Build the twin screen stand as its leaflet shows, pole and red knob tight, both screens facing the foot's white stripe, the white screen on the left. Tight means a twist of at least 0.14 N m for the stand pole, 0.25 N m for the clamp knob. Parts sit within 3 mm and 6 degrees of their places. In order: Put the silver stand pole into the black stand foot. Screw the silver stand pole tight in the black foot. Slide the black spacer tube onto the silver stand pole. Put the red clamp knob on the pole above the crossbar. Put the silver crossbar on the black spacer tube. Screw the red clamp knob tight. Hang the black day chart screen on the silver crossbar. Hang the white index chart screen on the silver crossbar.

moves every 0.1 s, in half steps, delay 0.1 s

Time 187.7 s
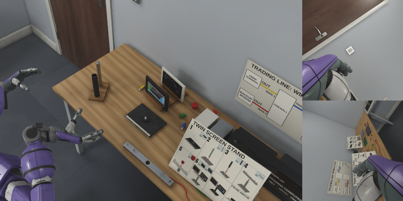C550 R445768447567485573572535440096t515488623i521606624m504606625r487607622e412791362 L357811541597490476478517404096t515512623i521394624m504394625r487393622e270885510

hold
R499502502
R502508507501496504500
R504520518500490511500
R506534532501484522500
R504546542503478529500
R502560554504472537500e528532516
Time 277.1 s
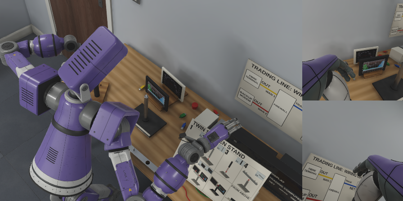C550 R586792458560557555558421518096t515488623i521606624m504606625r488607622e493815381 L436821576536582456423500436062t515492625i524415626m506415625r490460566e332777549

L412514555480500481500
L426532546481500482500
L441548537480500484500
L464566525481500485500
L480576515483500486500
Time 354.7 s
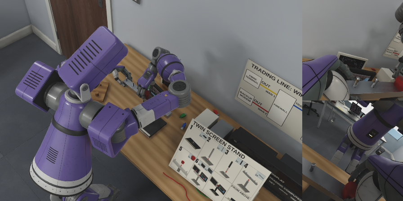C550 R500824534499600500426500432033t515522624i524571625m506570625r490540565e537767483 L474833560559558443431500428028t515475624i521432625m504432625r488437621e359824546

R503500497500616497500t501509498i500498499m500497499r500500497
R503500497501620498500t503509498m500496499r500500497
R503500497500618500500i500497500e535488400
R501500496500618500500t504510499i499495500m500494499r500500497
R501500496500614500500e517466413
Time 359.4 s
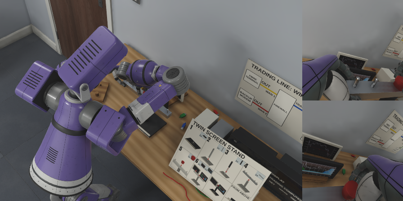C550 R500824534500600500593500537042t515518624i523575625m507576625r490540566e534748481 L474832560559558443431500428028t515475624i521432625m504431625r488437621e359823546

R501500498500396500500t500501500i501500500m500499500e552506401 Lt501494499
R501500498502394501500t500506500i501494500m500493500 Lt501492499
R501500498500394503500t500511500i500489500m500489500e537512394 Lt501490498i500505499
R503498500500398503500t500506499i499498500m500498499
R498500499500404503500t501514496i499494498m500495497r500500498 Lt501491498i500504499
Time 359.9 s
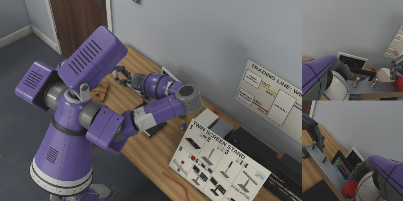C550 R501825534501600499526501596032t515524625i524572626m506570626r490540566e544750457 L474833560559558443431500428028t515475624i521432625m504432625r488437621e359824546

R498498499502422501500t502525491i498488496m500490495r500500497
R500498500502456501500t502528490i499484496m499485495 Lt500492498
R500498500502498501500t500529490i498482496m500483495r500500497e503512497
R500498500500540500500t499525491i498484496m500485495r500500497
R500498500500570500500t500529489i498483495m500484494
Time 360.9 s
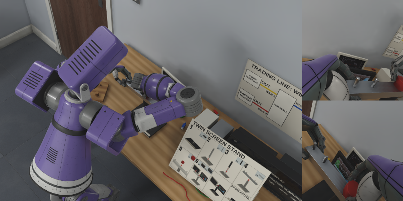C550 R500824534499600500556501583029t512527623i525570625m506572625r490541557e541752469 L474833560559558443431500428028t515475624i521432625m504432625r488437621e359824546

R504500498498588499500t508529489r500501499e455490584
R504500498498588499500e453486580
R503498497498586499500e453488570
R501500498498586499500t511529489r499501499
R501500498498574499500t512529490i496486496m500486495e468504546
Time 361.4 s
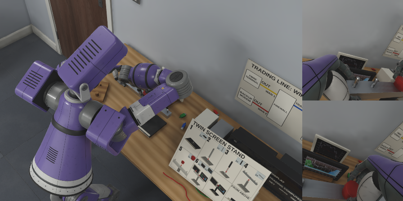C550 R500824534500600500597500524028t509526623i526569625m506570625r490542556e531750487 L474833560559558444431500428028t515474624i521432625m504431625r488437621e359823546

R501498498500544500500t513528490
Rt514527491i496487496m500487495
hold
Rt514526491m500490496
Rt509516496i498492498m500494498
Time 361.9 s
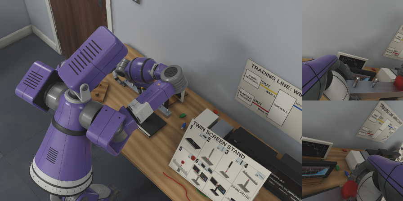C550 R500824534500600500600500498029t510526624i525570625m506569624r489543555e528750490 L474833560559558444431500428028t515474624i521432625m504431625r488437622e359823546

Rt501503500i500498500m500499500
Rt500499500i500501500m500501500
Rt500499500i500501500m500502500
R499500502t501499500i500502500m500502500
Rt501498500i500503500m500502500
Rt503492500i500506500m500507500r500499503
Rt504493500i499504500r500499505
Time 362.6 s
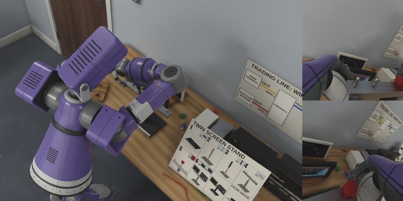C550 R500824534500600500600500497036t510522624i525574625m506572625r489543555e528750490 L474833560559558444431500428028t515474624i521432625m504431625r488437621e359823546

Rt504496500i499501500m500504500r501499505
Rm500499500r501499506
R500500500499484502500t502501500r500499505
R500500500499446502500r500499504
R501500498500414500500
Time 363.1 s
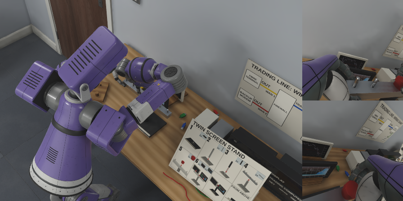C550 R500824534499600500600501505044t515517624i524576625m506576625r490541564e530750488 L474833560559558443431500428028t515474624i521432625m504431625r488437621e359823546

R501500496501398498500r500500501e545490426
R500500497500394500500r500500501
R501500498500394500500e552506398
R501500498500394500500t500504501i500495500m500496501
R501500498502392501500t500509501i500490500m500491501e538514394
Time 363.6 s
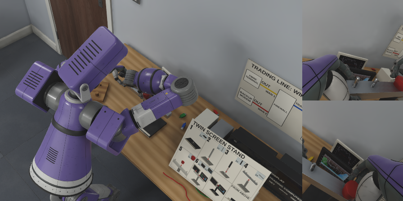C550 R500824534501600499558500581043t515518624i524576625m506576625r490540566e541750466 L474833560559558444431500428028t515474624i521432625m504431625r488437621e359823546

R501500498502398501500t500503500i500497500m500498500
R501498498500406503500t501510498i499496499m500497498r500500499
R500500497499414502500t502520494i498490497m500492496r500500497
R500498500500440503500t503530489i498484495m500485494
Rt501527490r500500497
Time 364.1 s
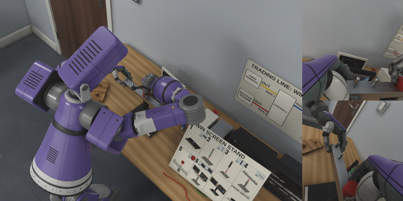C550 R500824534501600499479501598030t518526624i524572625m505572625r490540564e545751451 L474833560559558444431500428028t515475624i521432625m504431625r488437621e359824546

R498500499502516501500t499529489i498481495m500484495r500500497e504514498
R498500499500554500500t497529489
R498498499500578500500r500500497
R502500501500584500500t502529489i498483495m500483494
R504500501501588498500t507529489m500482493r500501497e484492567
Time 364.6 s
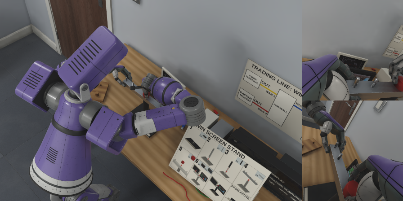C550 R499824534500600499511501599029t509527623i525569625m506573625r490540560e545754456 L474833560559557444431500428028t515475624i521432625m504431625r488437621e359823546

R506498499501588498500
R504498501500590500500t514527490i496487496r500501498e469486586
R504498498498588499500t517527491m499482494r500501498
R501498498498588499500t519526491m499485495e459490588
R496500499498588499500t519526491i495485496m499489496r500501499e452484585
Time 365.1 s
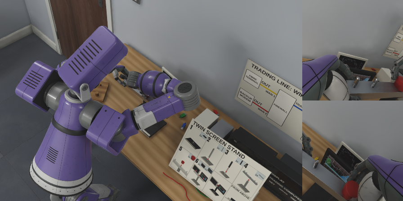C550 R501824534500600500576500565025t505529622i526569625m506568624r490542556e538752476 L474833560559558444431500428028t515474624i521432625m504431625r488437621e359823546

R492498504500586500500t519524492m500493498 Li499506499m501505499
R491496508501584498500t520520493m500496499e456496567
R491498511501562498500t510515495i498488497e465500549
R494496513501530498500t510511497i499490498
Rt510512497i499486497m500497500
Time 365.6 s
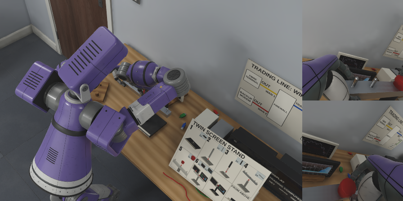C550 R500825532500600499600500508013t505537620i523569625m506560622r490543556e530751488 L474833560559558444431500428028t514474624i520432625m504431626r488437621e359823546

Rt512510498i499487497 Lt503493499i500505499m500505498
Rt511509498i499487497 Lt502494499m500504498
Rt511506500i499490498m500501501r500500501 Lt501497500i500502500m500502500
Rt508495502i500499499m500509502r500499505 Lt500499500i500499500m500500501
Rt507485503i500506500m501515503 Lt500501500i500499500m500499500r500499500
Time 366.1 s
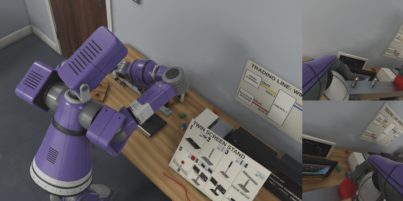C550 R501825532500600499600500506015t504535621i524569626m506562623r490542557e530751489 L474832560559558444431500428029t514475624i520431626m504431626r488437621e359823546

Rt507482503i500508500m501515502r500497507 Lt500501500i500498500m500498500r500498500
Rt510485502i500505500m501510501r500498506 Lt500502500i500498500m500498500r500497500
Rt508491501m500504500r500499505 Lt500504500i500496500m500496500r500495500
Rt504498500i500501500 Lt500505500i500495500m500495500r500489500
Rt501501500 Lt501504500m500496499r500490500
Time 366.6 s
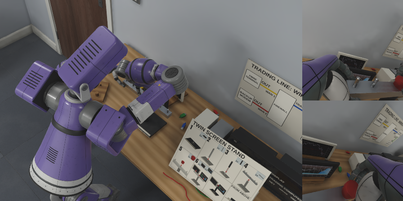C550 R500824534500600500600500506047t516515624i524577626m506577625r490540566e529750489 L474833560559558443431500428038t514479624i520426626m504426626r488431622e359823546

Ri500499500
hold
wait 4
R500494500t500499500i500501500m500501500 L497496503t500501500r500499500
R500486500t500494500i500507500m500507500 L492492506t500507500i501494500m500494500r500494500
R504470498 L487484513r500493500
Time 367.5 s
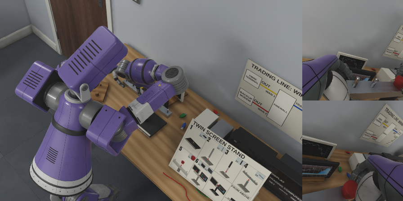C550 R500823534500600500600500506046t515516624i524577626m506577625r490540566e529750489 L474832560559558443431500428042t515482624i520424626m504424625r488424622e359823546

R507456495503498500500t500495500 L482476516t500506500m500495500
R516438490508496496500e503444461 L480460518i500498500
R525424485512494494500e507434444 L480446518
R535412479516492493500e518442424 L483432515
R543406473519490492500e528460409 L488424511
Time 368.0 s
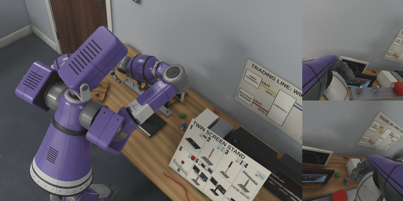C550 R504809532503600506600497509058t515511624i524583626m506584625r490540566e531738477 L469822565559558444431500428055t515489624i521418626m504418625r488417622e356817550

R548406470522490492500e529472397 L496432505
R551402469523488491500e533490393 L497440503
R551404469523488491500 L498458499
R552402470524488489500 L500470500
R552406470524488489500 L500488500
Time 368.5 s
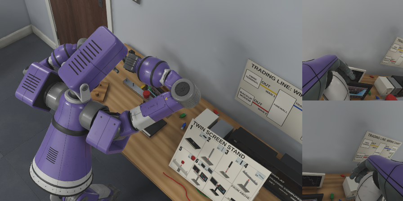C550 R517784525509596527598486517058t515511624i524583626m506584625r490540566e539736450 L468808566559558444431500428055t515489624i521418626m504418625r488417622e357812554

R551408472523488491500e522540410
R556420479525490492500e525560425
R565436486526490493500e522570432
R575458497531490497500e513572430
R581480504533490498500e508578429
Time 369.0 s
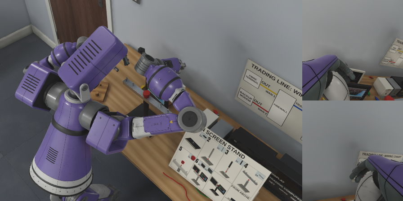C550 R531763520512587548594474523058t515511624i524583626m506584625r490540566e543750429 L468807566559558444431500428055t515489624i521418626m504418625r488417622e357812554

R589506505534492499500
R594526502535494498500
R595542495534496497500
R589550485531498494500
R573546480526500493500
